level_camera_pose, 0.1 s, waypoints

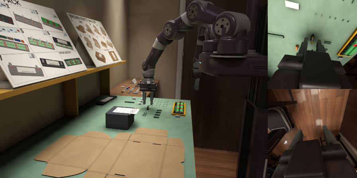R 502 330 1624, 0 100 1, 22 -1 98, 72. L 88 340 1211, 0 100 0, 97 0 -24, 33. Base. Camera 384, 0 21 98, 100 -1 0
R625583656500600501522499598072 L522585553500600500597500476033 B500500500

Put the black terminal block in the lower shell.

L522586553500600500597500477033
